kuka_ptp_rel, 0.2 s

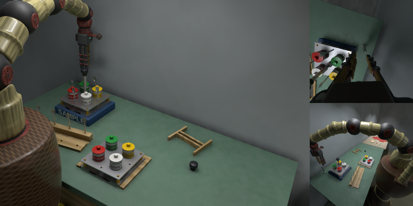R joints -32 64 12 39 0 65 -86, 732 440 190, 0 -1 -100, 88 47 -1, 35. Torso joints 387. Base. Camera -297 -838 896, 69 52 -50, 64 -77 8

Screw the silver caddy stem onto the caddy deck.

PTP_REL {A1 -0.40, A2 3.72, A3 -1.62, A4 -3.30, A5 -0.07, A6 1.19, A7 -1.56}
